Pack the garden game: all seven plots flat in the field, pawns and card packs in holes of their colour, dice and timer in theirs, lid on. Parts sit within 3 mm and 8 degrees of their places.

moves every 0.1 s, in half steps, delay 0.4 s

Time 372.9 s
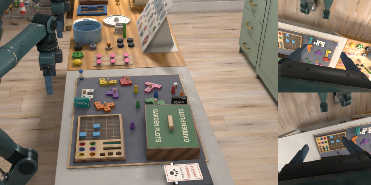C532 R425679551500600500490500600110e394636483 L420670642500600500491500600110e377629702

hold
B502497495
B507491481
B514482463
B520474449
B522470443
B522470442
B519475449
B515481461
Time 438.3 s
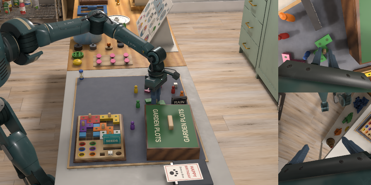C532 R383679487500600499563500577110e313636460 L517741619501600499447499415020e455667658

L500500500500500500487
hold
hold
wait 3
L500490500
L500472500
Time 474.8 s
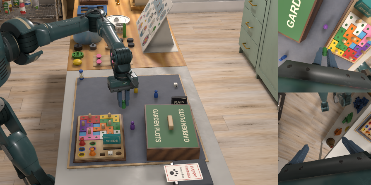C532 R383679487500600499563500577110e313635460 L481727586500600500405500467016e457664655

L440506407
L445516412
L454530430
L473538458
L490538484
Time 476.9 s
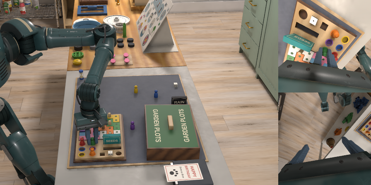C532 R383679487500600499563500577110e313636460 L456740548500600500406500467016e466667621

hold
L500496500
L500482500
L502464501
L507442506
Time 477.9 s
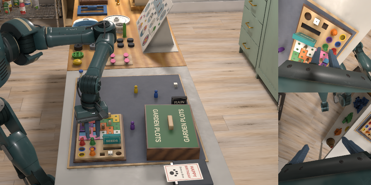C532 R383679487500600500563500577110e313636460 L458728550499600499406499467026e466662624

L584502561
L582508560
L576518559
L568528552
L541536531
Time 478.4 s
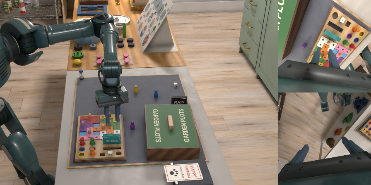C532 R383679487500600500563500577110e313636460 L479725565499600499405499467026e463662639

L514534508
L502522501
hold
hold
hold
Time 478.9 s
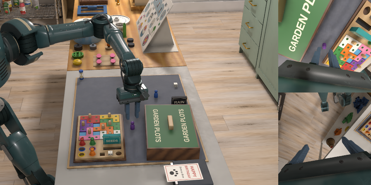C532 R383679487500600499563500577110e313636460 L493733576499600499405499467026e462666644

L498510499501500498500
L498520499
L500528500
L500532500
L500528500
L500522500
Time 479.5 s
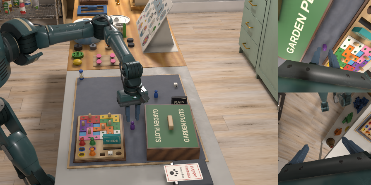C532 R383679487500600499563500577110e313636460 L493735576500600499405500467026e462666644

hold
hold
L500500500
hold
L500500500500500500485
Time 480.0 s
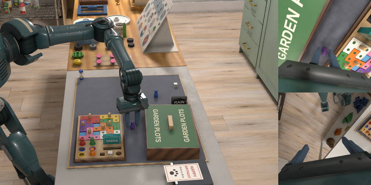C532 R383679487500600499563500577110e313636460 L493742576500600499405500467026e462668643

hold
hold
hold
L500498500
L500480500500500500494e499488502
Re500494500 L497460497e499480504
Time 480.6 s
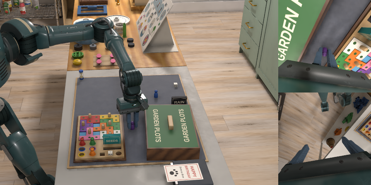C532 R383679487500600499563500577110e313636460 L493742576500600499405500467016e462669643

L482438482
L462430466
L443442445
L429462431
L422484424
L420494419e511486434
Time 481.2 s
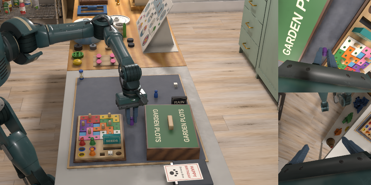C532 R383679487500600499563500577110e313635460 L490732573500600499405500467016e462664642

L421504422e509490428
L422510424e506492425
L432528434e504504432
L445544446
L469550470
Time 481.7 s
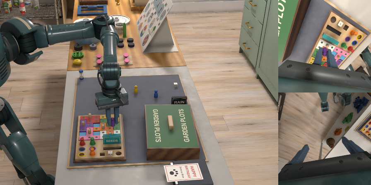C532 R383679487500600499563500577110e313635460 L473725556500600500405500467016e465661631

L491542489
L501524498
hold
hold
L499500502
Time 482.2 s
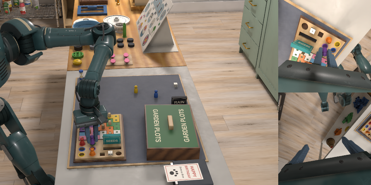C532 R383679487500600499563500577110e313636460 L457733541500600500405500468016e466663614

hold
L502504501
L502508501
L501510502
L499510502
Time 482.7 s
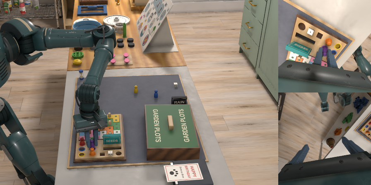C532 R383679487500600499563500577110e313636460 L457736541500600499405500467016e466665614

L500512500
L500514500
hold
hold
hold
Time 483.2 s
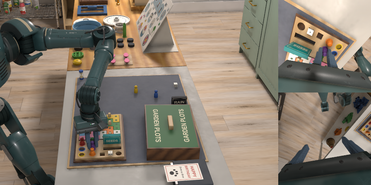C532 R383679487500600499563500577110e313636460 L457739541500600499405500467016e466666614

L500500500500500500510
hold
hold
hold
L500490500
L500472500
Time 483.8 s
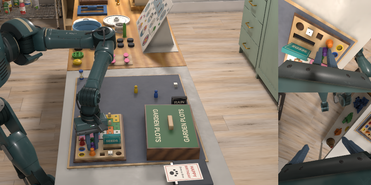C532 R383679487500600499563500577110e313636460 L457740541500600499405500467019e466666613

L503452511
L510438528
L521442554
L530466580500500500500
L538486597
